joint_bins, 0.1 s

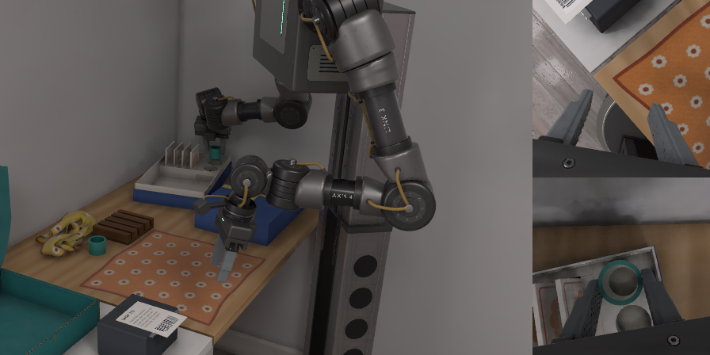R joints -21 10 30 98 55 -78 34, 129 -620 856, -20 -43 -88, -91 41 0, 43. L joints -26 17 -20 127 6 -84 20, 273 235 892, 24 0 -97, 1 -100 0, 60. Torso joints 945. Base. Camera 516 1399 1560, -25 -90 -36, -97 24 7

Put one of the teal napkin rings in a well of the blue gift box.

128 128 128 129 128 128 128 70 127 126 130 128 128 128 125 139 128 128 128 128
